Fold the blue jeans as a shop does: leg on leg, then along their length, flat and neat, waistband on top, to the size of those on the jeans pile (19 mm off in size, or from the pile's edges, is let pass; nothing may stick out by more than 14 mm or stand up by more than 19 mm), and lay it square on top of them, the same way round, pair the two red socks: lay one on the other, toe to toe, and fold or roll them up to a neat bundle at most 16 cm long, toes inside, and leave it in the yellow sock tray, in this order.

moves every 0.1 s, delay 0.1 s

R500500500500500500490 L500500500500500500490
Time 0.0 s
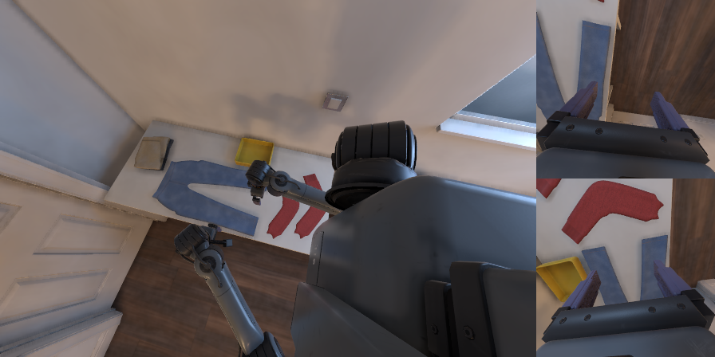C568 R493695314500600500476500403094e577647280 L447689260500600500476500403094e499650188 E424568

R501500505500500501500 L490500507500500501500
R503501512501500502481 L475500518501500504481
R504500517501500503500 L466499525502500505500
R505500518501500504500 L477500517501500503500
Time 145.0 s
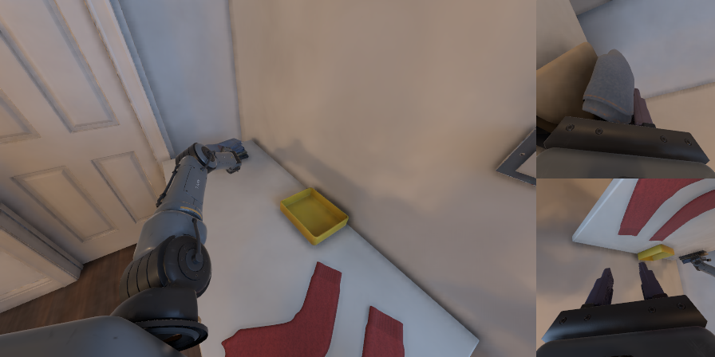C539 R580609246510557581401500513046e553578118 L428628490451501587540411524018e446576370 E580538

L499502500499499498500
L499503500500498498500
L499503500500498498500
L499503500499499498500
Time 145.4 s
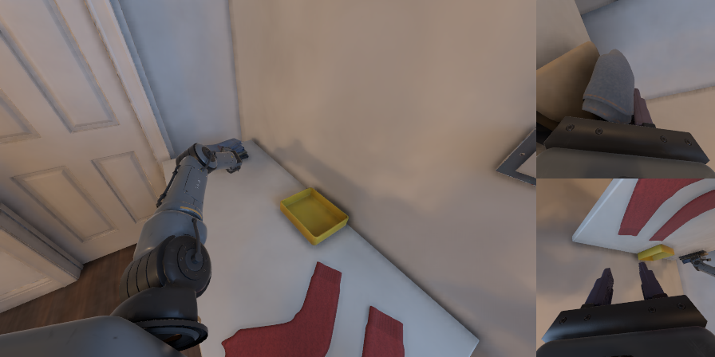C539 R580609246510557581401500513046e553578118 L428630490449504586536410525018e446577370 E580538

L499503500499499498500
L499502500500498498500
L499502500500498498500
L500502500500499496500
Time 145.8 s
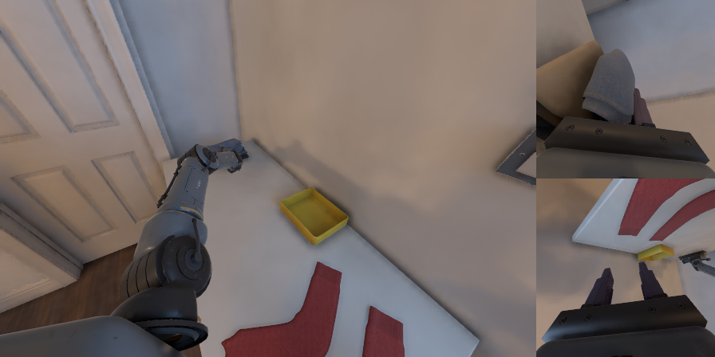C539 R580609246510557581401500513046e553578118 L428631490448506585532409526018e447578370 E580538

L500502500501499495500
L499502501501499495500
L500503501501499495500
L500502500502498495500
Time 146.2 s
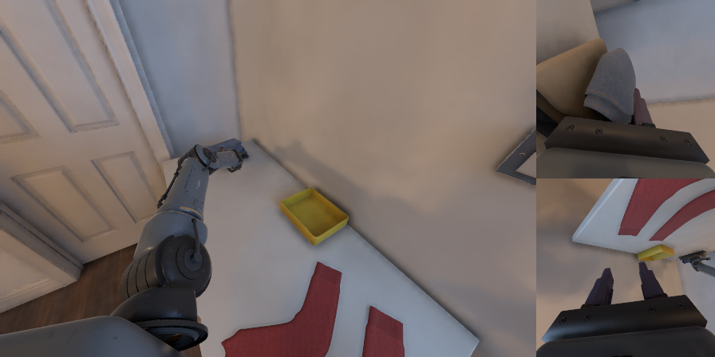C539 R580609246510557581401500513046e553578118 L428631490447509584525406525018e447578370 E580538

L501502500502498494500
L501503501501499494500
L501503501501499495500
L501502500501499496500
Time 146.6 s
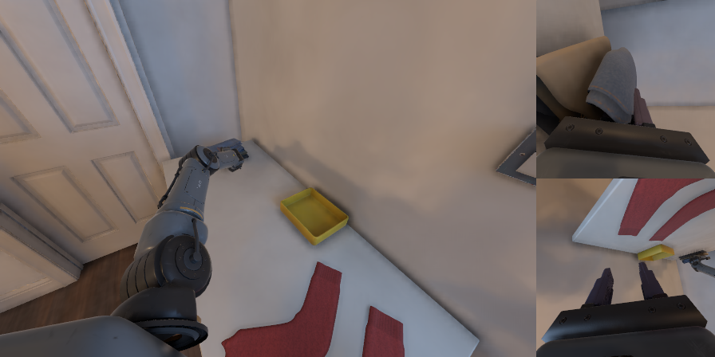C539 R580609246510557581401500513046e553578118 L428632490446511584516404523018e448578370 E580538

L501501500500500498500
hold
hold
L500500500500499500500
L500499500
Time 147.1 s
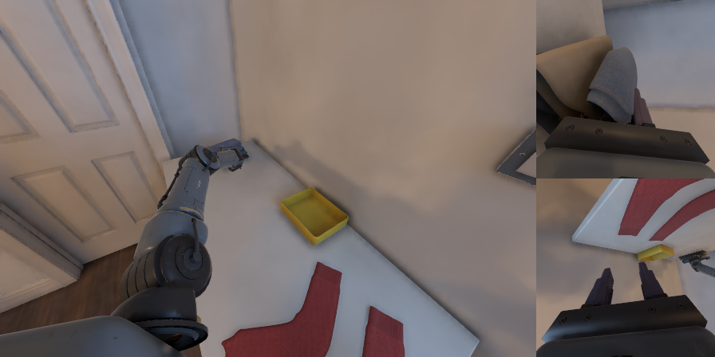C539 R580609246510557581401500513046e553578118 L428632490446511583514404522018e447578370 E580538

L500499500500498500500
L499499499
L499499499500497499500
L498499499500497498500
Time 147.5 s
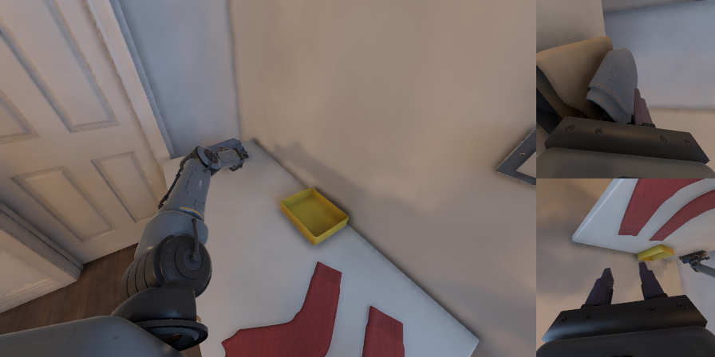C539 R580609246510557581401500513046e553578118 L428632490444511582514404522018e448579370 E580538

L498500499501497498500
L497500498501496499500
L498500498501496499500
L498500498501497498510
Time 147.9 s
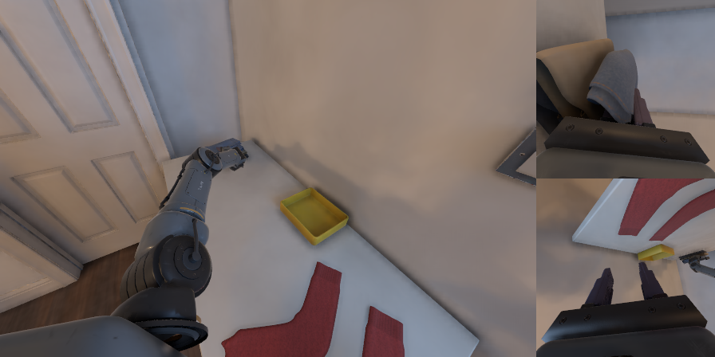C539 R580609246510557581401500513046e553578118 L427632489441512580511403522018e450581371 E580538

hold
L499499500500499500506
L499498500
L500499500500500500503
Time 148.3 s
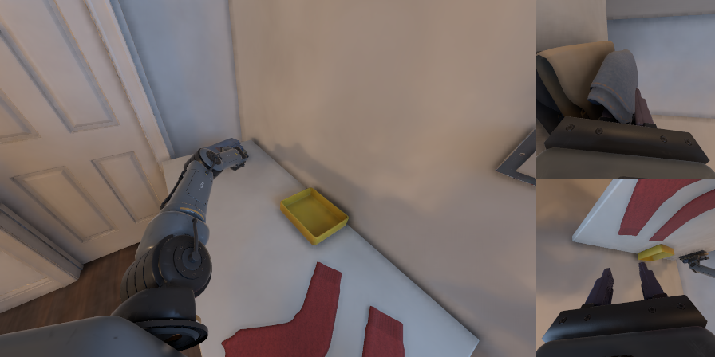C539 R580609246510557581401500513046e553578118 L426631489439511579509403521027e450581371 E580538

L500498501
L500497501500500500511
L500496501
L500497501500500500506
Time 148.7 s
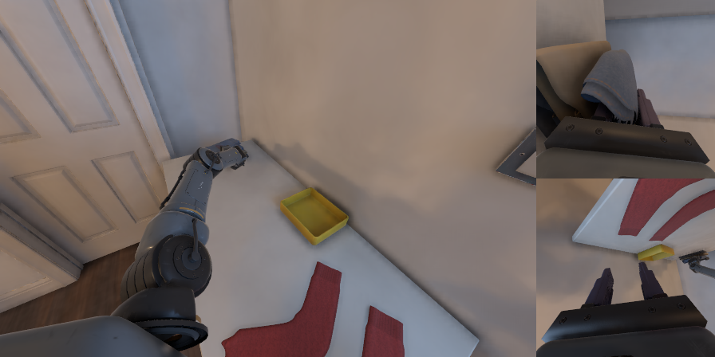C539 R580609246510557581401500513046e553578118 L426630489439511579509403521036e450581371 E580538

L500497501
L500498501
hold
L500499500
